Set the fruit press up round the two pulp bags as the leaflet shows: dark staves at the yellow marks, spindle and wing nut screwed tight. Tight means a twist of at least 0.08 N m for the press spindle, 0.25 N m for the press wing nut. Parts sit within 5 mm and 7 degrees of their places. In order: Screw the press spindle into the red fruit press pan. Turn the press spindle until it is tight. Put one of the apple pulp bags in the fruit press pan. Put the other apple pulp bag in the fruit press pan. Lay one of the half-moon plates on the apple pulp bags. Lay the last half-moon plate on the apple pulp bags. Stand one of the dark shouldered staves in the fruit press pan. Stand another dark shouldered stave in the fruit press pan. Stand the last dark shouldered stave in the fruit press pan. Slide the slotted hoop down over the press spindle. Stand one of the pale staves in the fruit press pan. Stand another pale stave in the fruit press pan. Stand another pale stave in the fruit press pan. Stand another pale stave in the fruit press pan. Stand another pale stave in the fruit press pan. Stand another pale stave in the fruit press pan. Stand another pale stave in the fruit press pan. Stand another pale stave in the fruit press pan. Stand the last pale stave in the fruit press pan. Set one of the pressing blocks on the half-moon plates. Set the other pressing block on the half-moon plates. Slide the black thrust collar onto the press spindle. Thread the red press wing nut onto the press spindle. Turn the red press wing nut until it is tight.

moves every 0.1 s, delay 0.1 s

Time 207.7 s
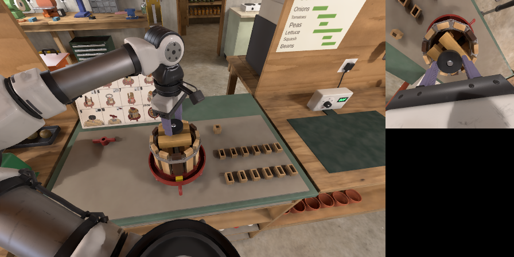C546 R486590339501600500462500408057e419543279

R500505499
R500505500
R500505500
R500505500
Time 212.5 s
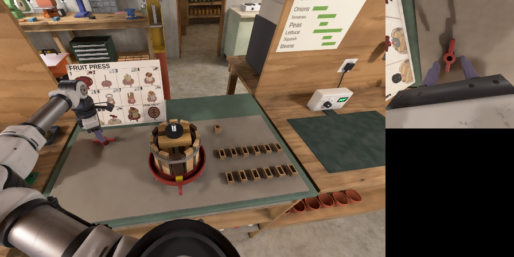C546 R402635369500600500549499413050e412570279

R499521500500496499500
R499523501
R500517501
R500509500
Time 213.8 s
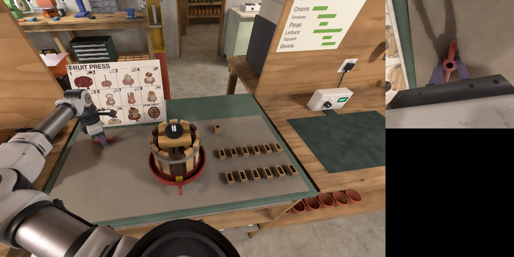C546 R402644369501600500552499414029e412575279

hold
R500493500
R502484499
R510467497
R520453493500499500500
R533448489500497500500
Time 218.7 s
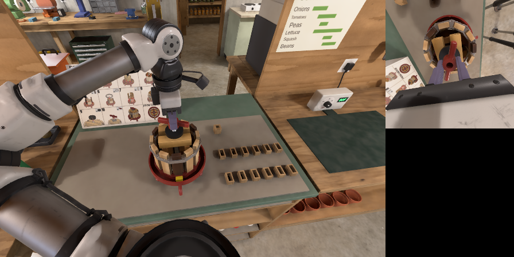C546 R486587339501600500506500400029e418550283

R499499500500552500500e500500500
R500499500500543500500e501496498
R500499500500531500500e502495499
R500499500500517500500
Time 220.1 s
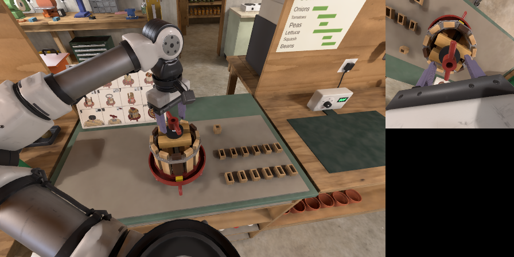C546 R485587339501600499435500424069e418549282

hold
hold
hold
R502500506500499500500
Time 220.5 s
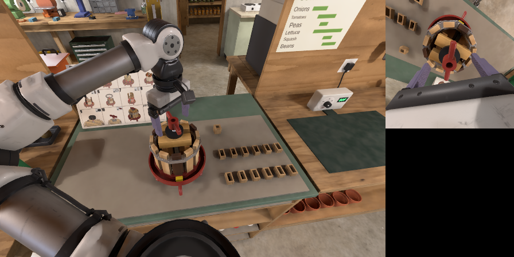C546 R485587339500600499435500424100e418549282

R504500517500497500500
R501500526500495500500
R494500528500492500500
R494500530500489500500
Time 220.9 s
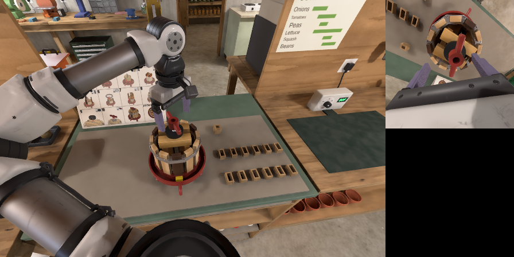C546 R486587345500600499438500422100e420548287

R502499536501486500500
R516500533501484500500
R528501521500483500500
R531501502501483500500
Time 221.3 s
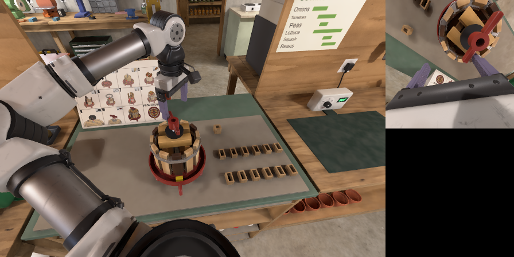C546 R487587359501600499454499411100e426546295

R527500482501484500500
R512500468501484500500
R493501462500483500500
R474501467500483500500
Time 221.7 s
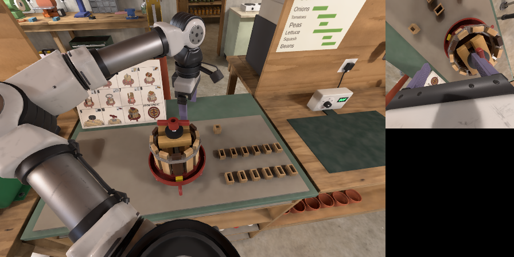C546 R497587354500600500476500403100e429541296

R459501478499483500500
R453500496499484499500
R455500516499484500500
R468501531500484500500
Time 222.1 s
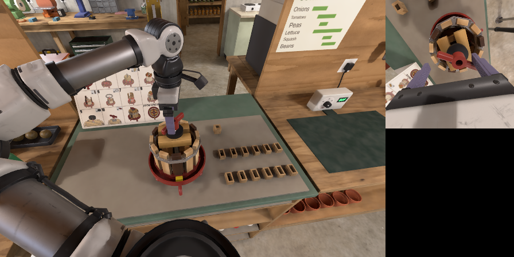C546 R485588344500600500498500400100e420542281

R486501538500483501500e511493518
R505501535500483501500e514496527
R523500524500484500500e514504531
R531501506501484500500e510503521
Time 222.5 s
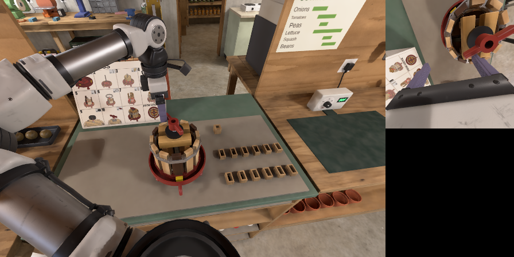C546 R476588358500600499525499403100e423541286

R531501487501483501500e505498506
R521501469500483500500e494504493
R504501458500484500500e484507477
R485501458500484500500e480504463
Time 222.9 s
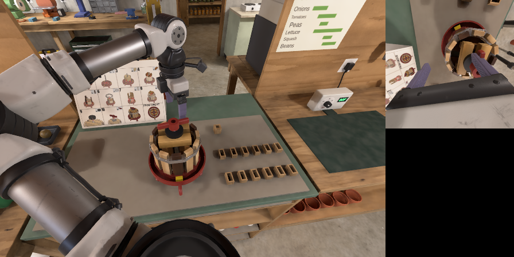C546 R486588357500600499545500411100e425542290

R467501465500483500500
R457500481499483500500
R455500500499484500500
R464501518499484500500
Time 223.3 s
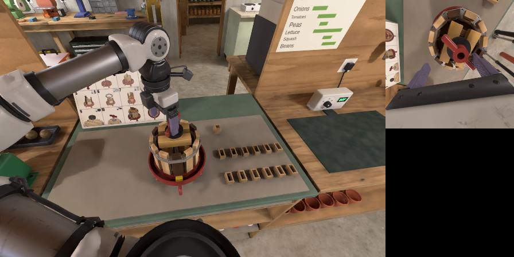C546 R476588341500600500567500426100e417544274

R478501530500484500500
R498501533500484500500
R518500527500483501500
R531500511501483501500e511496524
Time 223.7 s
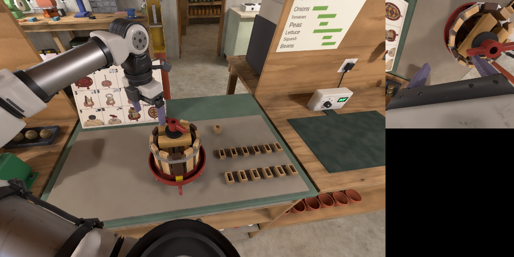C546 R466589349501600499581499441100e418543276

R537501492501483500500e504503514
R530502473500484500500e498500497
R518501459500484500500e494494478
R500501453500483500500
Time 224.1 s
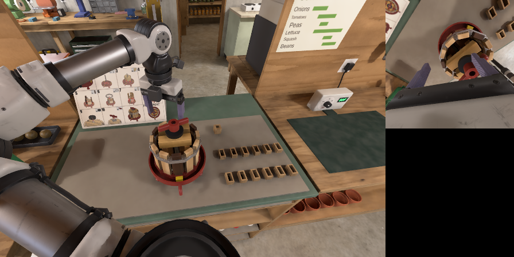C546 R479589349500600499594500465100e421542281

R481501456500483500500
R467501470499484499500
R460501487499484499500
R464500507499484500500
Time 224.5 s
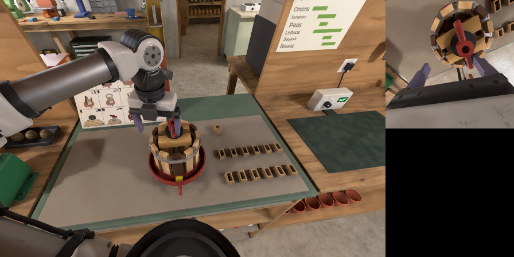C546 R474589333500600500599500489101e416541264

R475500523500483500500e501500507
R494501531500483500500e502506527
R514501530500484501500e505504536
R530501518500484501500e509497533
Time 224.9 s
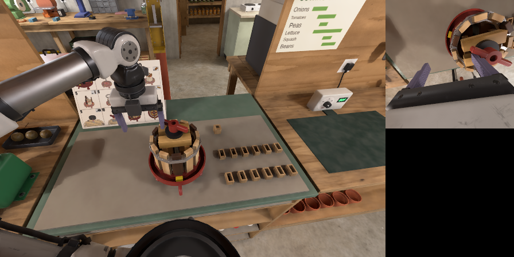C546 R464590339501600500599499514100e415543264

R540501502501483501500e508499526
R540501484501484500500e504500512
R531501470500485500500
R516501463500486499500
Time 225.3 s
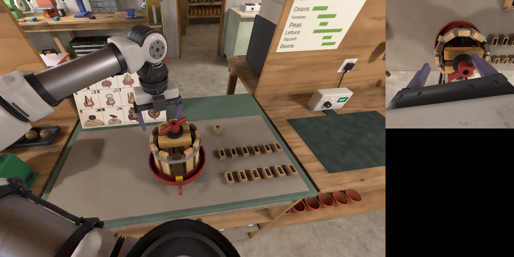C546 R478590341500600500593500536100e418542274

R503501463500487499500e490508476
R494501470499490500500e487518481
R490501481499492500500e491514485
R495500498499495500500
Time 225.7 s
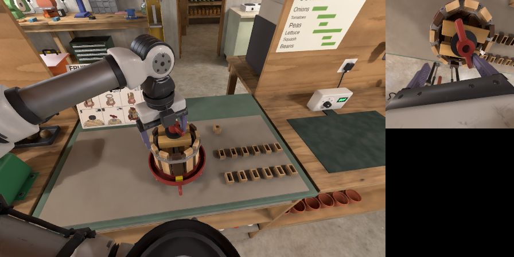C546 R481590327500600500585500553100e415544266

R506500517
R514500532500500500460
R516500537500500500460
R512499529500500500460
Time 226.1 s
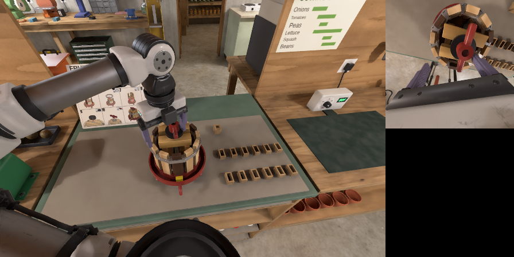C546 R481590330500600499582500557100e417543271

R506499514
R502500503501500500465
R500500500
hold
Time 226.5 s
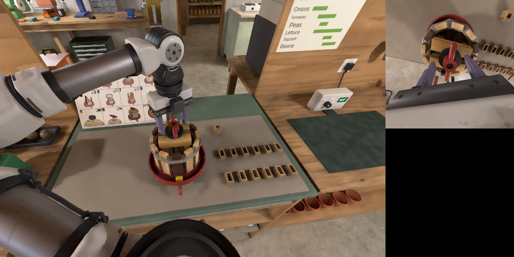C546 R486590339500600499582500557062e420542279

hold
hold
hold
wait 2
R500500500500504500500
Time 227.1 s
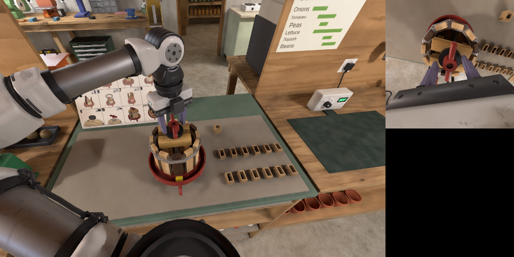C546 R485590339500600500582500557055e420542278

R500500500500507500463
hold
hold
hold
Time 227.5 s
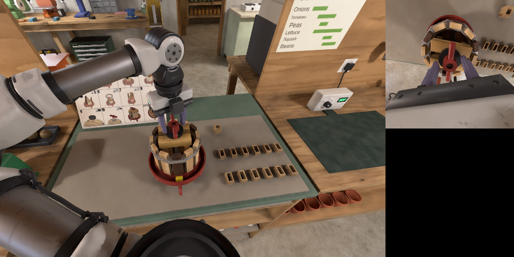C546 R486590339500600500586500552046e419543279

hold
hold
R499500500500503500500
R500500500500516499500
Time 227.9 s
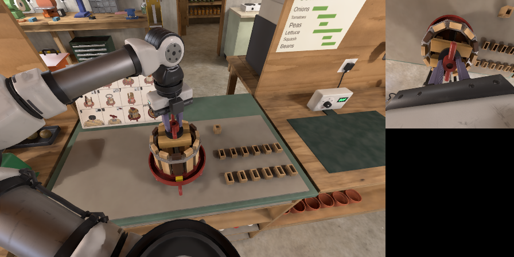C546 R486590339500600500586500551029e419543279

R500500499500531499500
R500500499500539499500
R500500499500540499500
R500500499500540499500e498510503
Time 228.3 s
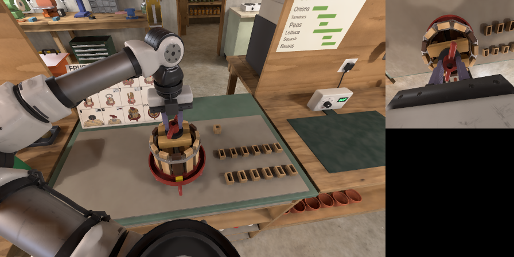C546 R486590339500600500600500510029e418548281

R500500499500540499500e499505501
R500500499500540499500e499503500
R499500499500540499500e499500498
R499500499500540499500
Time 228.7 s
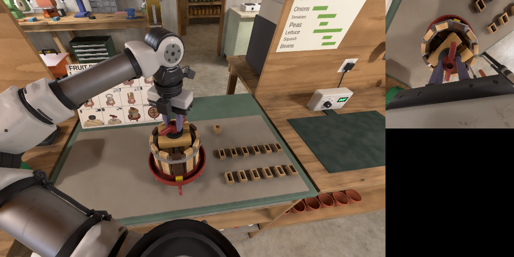C546 R486591339501600500589499454029e418551282

R499500499500538499500e499503500
R499500500500532499500e500496497
R499500499500523500500
R499500499500513500500
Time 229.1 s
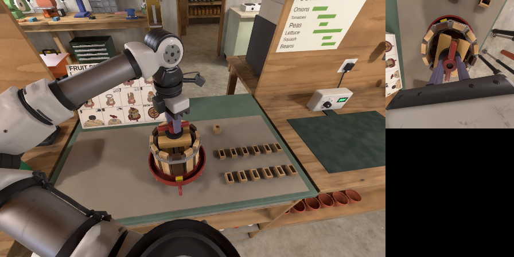C546 R486591339501600500556499417029e417551282

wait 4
R500500500500500500500
hold
hold
hold
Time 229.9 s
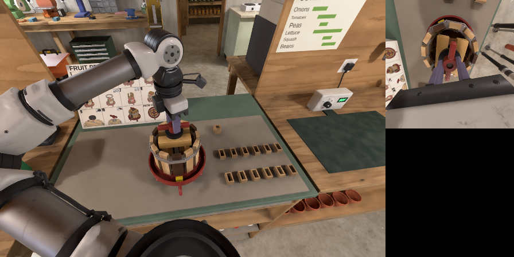C546 R486591339501600500550499414029e417551282

R500500500500500500516
hold
hold
hold
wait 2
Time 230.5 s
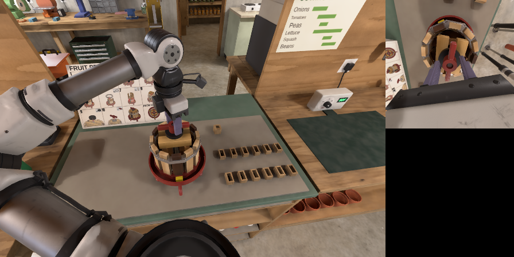C546 R486591339501600500550499414045e417551282

R499495500
R499483500500501500500
R499468500
R500455499
R500453500499500501500
